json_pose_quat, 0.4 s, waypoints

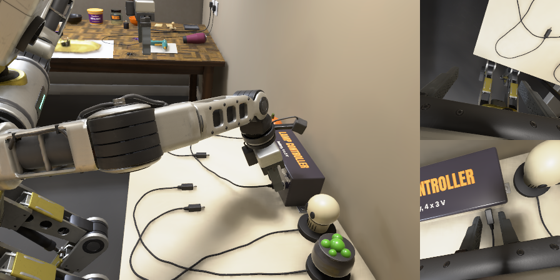R 614 -230 56, 42 -6 -91, -13 -99 1, 31. L 364 175 256, 0 0 -100, 0 -100 0, 110. Base. Camera 273 -756 519, 27 81 -52, 96 -27 7
{"right": {"position": [0.614, -0.230, 0.056], "rotation": [0.017, 0.974, -0.062, 0.217], "gripper": 0.031}, "left": {"position": [0.364, 0.175, 0.256], "rotation": [0.000, 1.000, 0.000, 0.001], "gripper": 0.110}, "base": [0.000, 0.000, 0.000]}

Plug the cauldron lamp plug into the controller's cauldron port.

{"right": {"position": [0.556, -0.213, 0.093], "rotation": [0.013, 0.975, -0.062, 0.215]}}
